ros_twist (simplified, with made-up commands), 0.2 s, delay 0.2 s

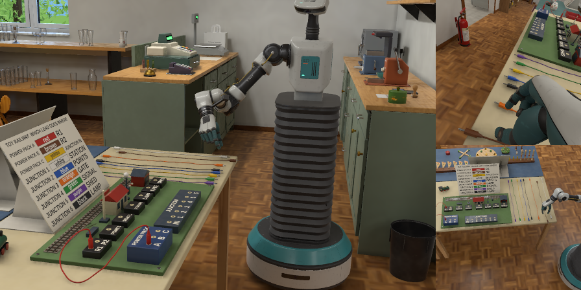R 534 -351 839, 0 42 -91, 100 0 0, 19, tips 15 24 125, 15 72 127, 6 43 74, -9 40 66, -22 39 60. Base. Camera 2615 45 1416, -95 -18 -26, -20 98 2

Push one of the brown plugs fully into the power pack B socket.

twist: {linear: {x: 0.000, y: 0.000, z: 0.000}, angular: {x: 0.00, y: 0.00, z: 0.00}}
gripper: {position: 0.071}
thumb: {thumb_x: 0.000, thumb_y: -0.009, thumb_z: 0.000}
index: {index_x: 0.003, index_y: 0.015, index_z: -0.005}
middle: {middle_x: 0.000, middle_y: 0.000, middle_z: 0.000}
ring: {ring_x: 0.000, ring_y: 0.000, ring_z: 0.000}
little: {little_x: 0.000, little_y: 0.000, little_z: 0.000}
cmd_vel: {linear: {x: 0.000, y: 0.000}, angular: {z: 0.00}}
